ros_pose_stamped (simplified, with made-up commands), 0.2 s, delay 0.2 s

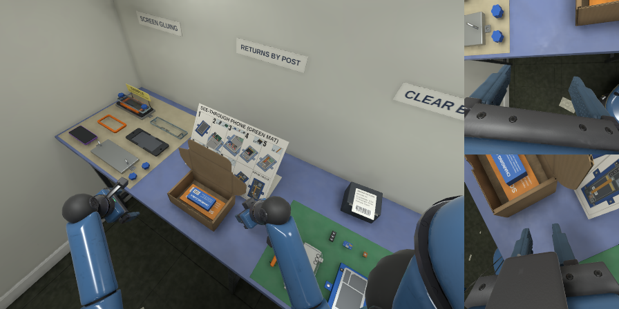R 437 -156 116, 46 20 -87, 39 -92 0, 34. L 580 235 130, 50 -18 -85, -80 -47 -37, 94. Base. Camera 105 -21 830, 64 -18 -75, -27 -96 0
right_pose: {position: {x: 0.4371, y: -0.1565, z: 0.1159}, orientation: {x: -0.947, y: -0.191, z: -0.253, w: 0.053}}
right_gripper: {position: 0.0345}
left_pose: {position: {x: 0.5796, y: 0.2351, z: 0.1297}, orientation: {x: -0.813, y: 0.513, z: -0.268, w: 0.058}}
left_gripper: {position: 0.0940}
base: {forward: 0.0000, left: 0.0000, turn_left: 0.000}

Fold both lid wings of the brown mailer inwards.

right_pose: {position: {x: 0.4378, y: -0.1562, z: 0.1156}, orientation: {x: -0.947, y: -0.191, z: -0.252, w: 0.053}}
left_pose: {position: {x: 0.5803, y: 0.2353, z: 0.1293}, orientation: {x: -0.813, y: 0.513, z: -0.268, w: 0.058}}
base: {forward: 0.0099, left: 0.0884, turn_left: -0.146}
